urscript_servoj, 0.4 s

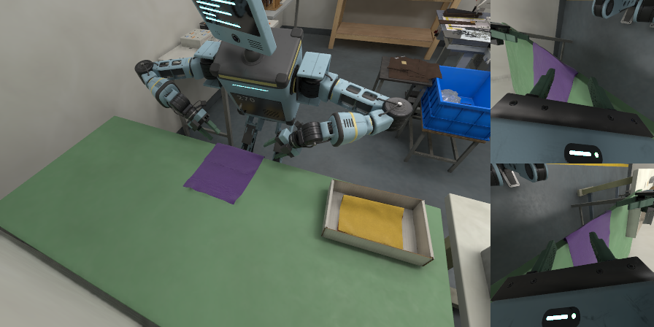R joints 113 73 -95 143 99 -40 -121, 329 -130 41, 0 74 -68, -1 68 74, 64. L joints 104 79 -84 141 108 -45 -131, 334 164 43, 0 -74 -68, -1 68 -74, 64. Torso joints 331. Base. Camera 1030 388 751, -60 -31 -73, -41 91 -5
servoj([1.9807, 1.2765, -1.6663, 2.4980, 1.7319, -0.6971, -2.1090]) # right
rq_move(108) # right
servoj([1.8076, 1.3832, -1.4656, 2.4585, 1.8791, -0.7868, -2.2898]) # left
rq_move(106) # left
set_torso([0.331])
set_base([0.000, 0.000, 0.0000])

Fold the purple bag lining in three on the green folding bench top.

servoj([1.9221, 1.1416, -1.7244, 2.4691, 1.4750, -0.6704, -1.9056]) # right
servoj([1.7964, 1.2688, -1.5712, 2.4456, 1.6508, -0.7381, -2.1373]) # left
set_torso([0.332])
set_base([0.000, 0.000, 0.0001])
